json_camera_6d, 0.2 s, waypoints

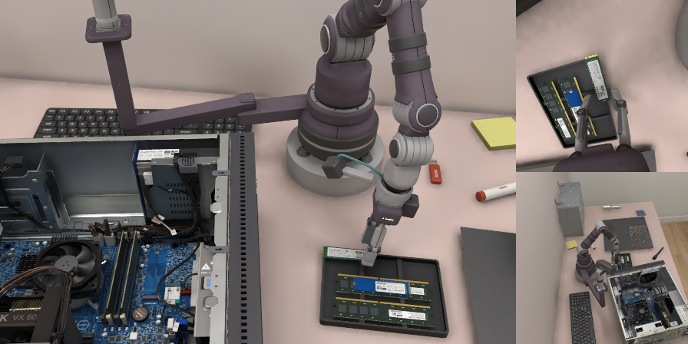R 163 107 792, -13 72 68, 13 -67 73, 30. Camera 649, -1 -74 -67
{"arm": {"position": [0.163, 0.107, 0.792], "rotation": [-0.982, -0.187, 0.007, 0.132, -0.669, 0.732], "gripper": 0.030}}

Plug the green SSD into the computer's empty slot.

{"arm": {"position": [0.162, 0.108, 0.793], "rotation": [-0.983, -0.184, -0.003, 0.122, -0.669, 0.733], "gripper": 0.030}}
